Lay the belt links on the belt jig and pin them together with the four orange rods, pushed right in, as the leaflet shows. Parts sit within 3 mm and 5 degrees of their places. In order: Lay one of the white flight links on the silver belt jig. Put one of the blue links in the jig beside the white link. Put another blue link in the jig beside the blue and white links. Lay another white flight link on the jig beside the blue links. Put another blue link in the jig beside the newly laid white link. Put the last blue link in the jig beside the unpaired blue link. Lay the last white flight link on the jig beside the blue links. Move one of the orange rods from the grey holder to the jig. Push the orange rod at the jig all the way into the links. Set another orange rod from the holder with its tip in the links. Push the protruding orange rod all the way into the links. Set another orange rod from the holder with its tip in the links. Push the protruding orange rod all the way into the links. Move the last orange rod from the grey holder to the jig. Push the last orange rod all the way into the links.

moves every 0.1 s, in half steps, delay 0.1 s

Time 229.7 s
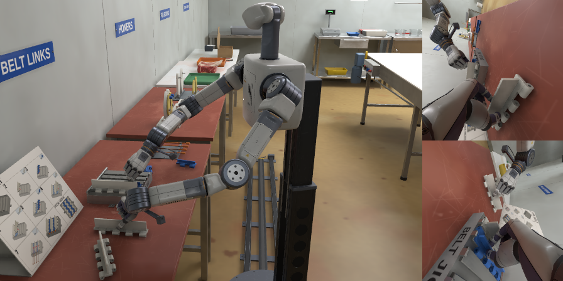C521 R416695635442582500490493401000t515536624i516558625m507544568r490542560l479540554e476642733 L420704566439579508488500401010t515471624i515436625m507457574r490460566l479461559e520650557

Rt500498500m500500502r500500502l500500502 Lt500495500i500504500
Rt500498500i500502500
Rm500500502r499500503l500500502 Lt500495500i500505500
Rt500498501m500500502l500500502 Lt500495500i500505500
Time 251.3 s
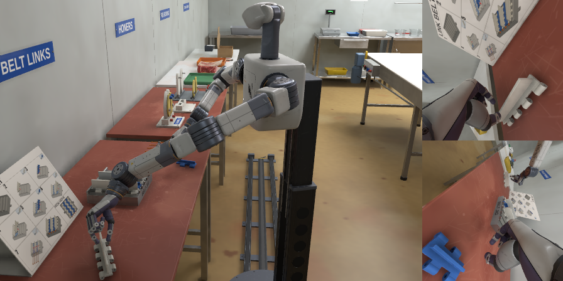C521 R462693706449585514472499404009t515530624i515564625m506544574r490540566l479539559e521614791 L413693528522578442593500536010t515471624i515436626m506457574r490460566l479461560e497613554

R556510541502504496500
R536514527
R518518513
R506514505
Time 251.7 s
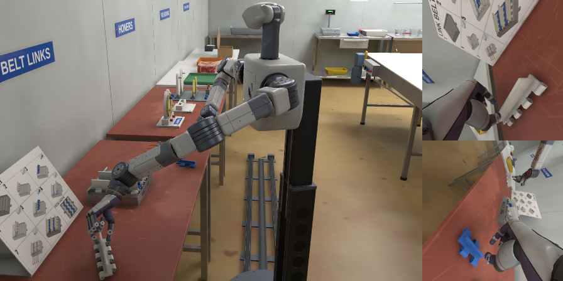C521 R470695712450585515471500404009t515530624i515564625m506544574r490540566l479539559e523607793 L413693528522578442593500536010t515471624i515436626m506457574r490460566l479461560e497613554

R501506503
hold
hold
R500506500
R500516500
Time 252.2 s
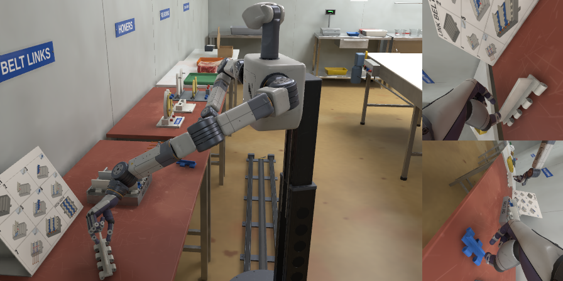C521 R471696712450586515471500404009t515530624i515564625m506544574r490540566l479539559e524608793 L413693528522578441593500536010t515471624i515436626m506457574r490460566l479461560e497613554

R500532500e498524495
R500544500
R498538499
R500526500
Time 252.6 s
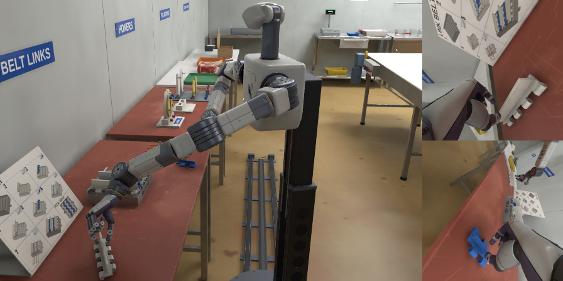C521 R470703712450585515471500404009t515530624i515564625m506544574r490540566l479539559e524614791 L413693528522578441593500536010t515471624i515436626m506457574r490460566l479461560e497613554

R502512501
hold
Ri500501500
Rt500503500i500496500
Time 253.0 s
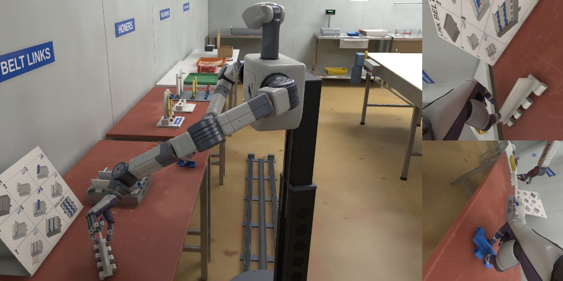C521 R471705712450585515471500404009t515530624i515564625m506544574r490540566l479539559e524615791 L413693527522578442593500536010t515471624i515436626m506457574r490460566l479461560e497613554

hold
Ri501496500
Rt500503501i501494500
R499502502
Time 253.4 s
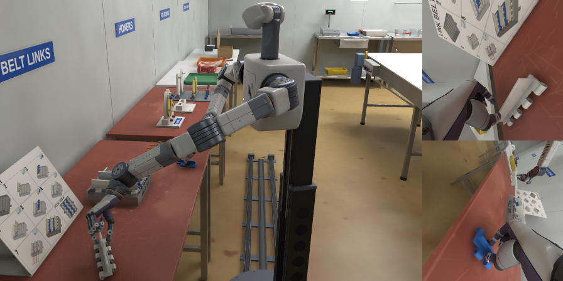C521 R471705712450585515471500404004t515533624i516560626m506544574r490540566l479539559e524615791 L413693527522578442593500536010t515471624i515436626m506457574r490460566l479461560e497613554

Rt500503500i500495500
Rt500506500i500499500
Rt501504499i501495499
Rt501508497i501492497m501500497r500500497l500501498
Rl501500497
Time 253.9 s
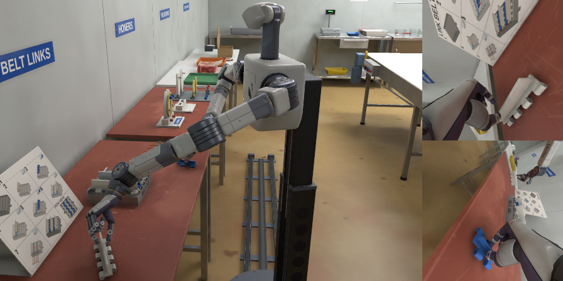C521 R471705712450586515471500404001t515535625i516558626m506544573r490540566l478539559e524615791 L413693528522578441593500536010t515471624i515436626m506457574r490460566l479461560e497613554

Rm500500497r500500497l501500497
Rm500500497r500500497l501501498
R498498499m500500497r500500497l500500498
R496482496
R487462487t501507499i501493498m500500497r500500497l500500498
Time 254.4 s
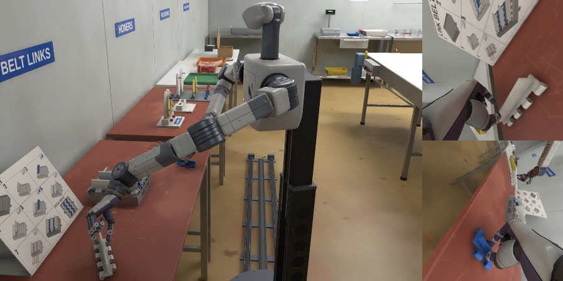C521 R471705712451586515471500404000t515536624i516556625m506544569r490540561l479540555e524614791 L413693528522578441593500536010t515471624i515436626m506457574r490460566l479461560e497613554

R472448471500498500500t500503499m500500497r500501498
R457444452500496500500t500502500i500498500m500500498l500501499
R441458433498494499500i500498499m500500501r500501500
R432476422498492499500i500497499l500500501
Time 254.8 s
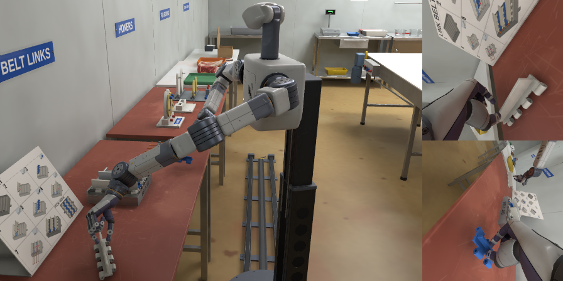C521 R465696706450586514472500404000t515537624i516555625m507544566r490541559l479540554e521614790 L413693528522578441593500536010t515471624i515436626m506457574r490460566l479461560e497613554

R427484417498492499500t500504499r500501501
R428486415500492500500
R428486415499492502500
R427486417497494501500
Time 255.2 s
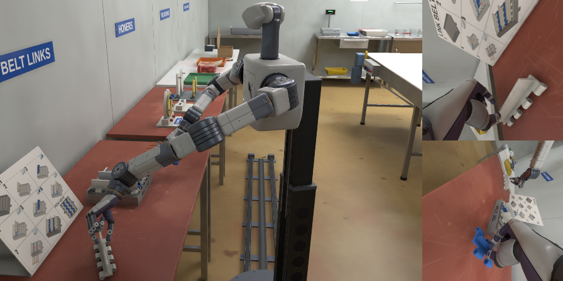C521 R448691687450586510478499402000t515537624i516555625m507544568r490542560l478540555e505631778 L413693528522578441593500536010t515471624i515436626m506457574r490460566l479461560e497613554

R425486416498494499500
R427486417498492499500t501504499i501496499
R427486417497492501500i501495499
R430490421499494502500t501505498i501494498m500500499r500500499l500500499
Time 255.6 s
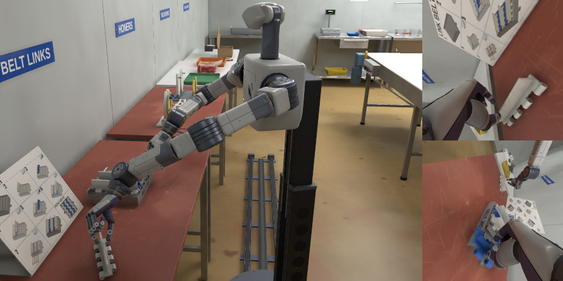C521 R431688669450586507483498401000t515537624i516555625m507544568r490542560l478540555e490637762 L413693528522578441593500536010t515471624i515436626m506457574r490460566l479461560e497613554

R441496431499494502500t501506498i501493498m500500498
R453502446t501507498r499501498l500501498
R472508466498498499500m500500498e477498466
R486512482498498499500t501506498i501495498
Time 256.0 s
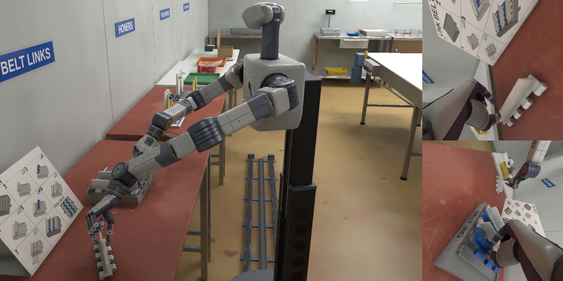C521 R420688657449586505487498401000t515537624i516554625m507544566r490542559l478540554e483639751 L413693527522578442593500536010t515471624i515436626m506457574r490460566l479461560e497613554

R494508495t500504499i500497499m500501500l501500500
Rm500500501r500499501l501499501
Rm500500502r500499502
Rl500499502
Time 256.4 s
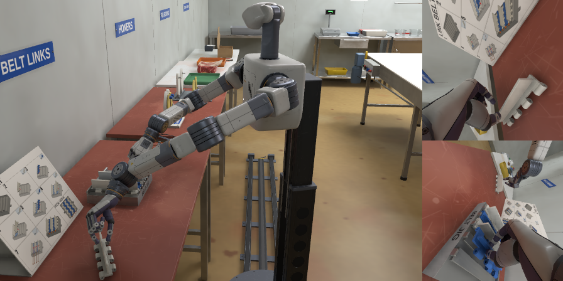C521 R418689654449586504488497401000t515537624i516555626m507544566r490542559l478540553e481638749 L413693528522578441593500536010t515471624i515436626m506457574r490460566l479461560e497613554

hold
R500504500497498501500
R498506499494498499500
R497508501
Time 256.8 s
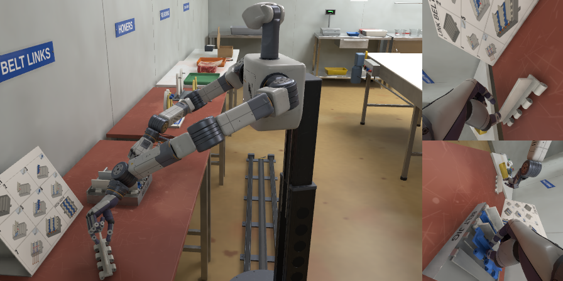C521 R418690654449586501488495401000t515537624i516555626m507544567r490541560l478540555e481638749 L413693528522578441593500536010t515471624i515436626m506457574r490460566l479461560e497613554

R498510499496498498500
R500512500
R500512500
hold
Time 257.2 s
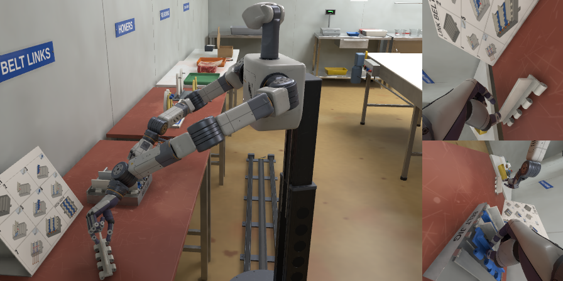C521 R417692654450587500489493401000t515537624i516555626m507544567r490541560l478540555e482639749 L413693528522578441593500536010t515471624i515436626m506457574r490460566l479461560e497613554

hold
hold
R500504500 L500508500
R500510500497502501500 L500518500
R500512500 L500534500
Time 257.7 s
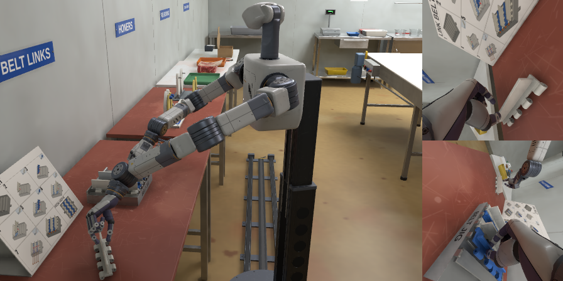C521 R417693654450587500489493401000t515537624i516555626m507544567r490541560l478540555e482639749 L413694527522578441593500536010t515471624i515436626m506457574r490460566l479461560e497613555

R500512500t501502500m500500501 L500546500
Rt500501500i500499500m500500501 L499542502
Rt500499500i500501500m500500499 L500530500
Rt500497500i500503500m500500499 L500514500
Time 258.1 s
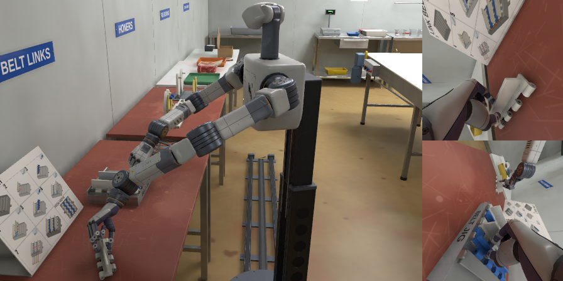C521 R417695654450586499488492401000t515537624i516555626m507544568r490541560l478540555e483640749 L413702527523578441593500536010t515471624i515436626m506457574r490460566l479461560e496620560

Rt500495500i499505500
Rt500494500i499507500m500499503r500500502l500500502
Rt500497500i499505500m500499505 Lt500494500i500506500
R499500502m500500505l500500503
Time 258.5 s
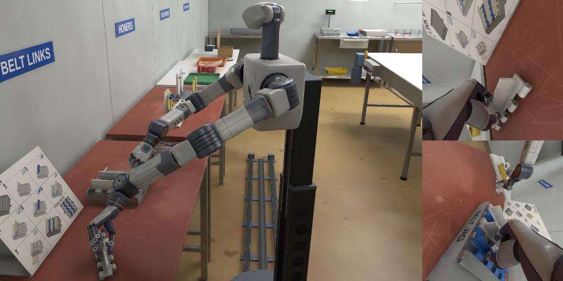C521 R417695654450586499488492401006t515532624i515561626m507544569r490541561l478540556e483640749 L413704527522578441593500536010t515471624i515436626m506457574r490460566l479461560e496621561

Rm500499503r500500502l501500502 Li501506500
Rm499500502r500500502 Lt500495500i501506500
Rm499500502r500500502l501500501 Lt500495500i501506500
Rr500500502 Lt500495500i500506500
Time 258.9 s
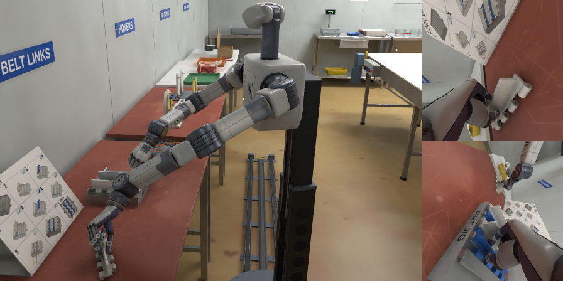C521 R417695654450586499488492401006t515531624i515562626m507543573r490541563l478540558e483640749 L413704527522578441593500536000t515465625i516442626m506457574r490460566l479461560e496621561

Rl500500501 Lt500498499i500503499
R501502503r500499501 Lt501495498i501507497r500500499l500500499
R501498503r500499501 Lt501492497i501508497m500500497r500500497l500500497
R501484503 Lt501490497i501505498
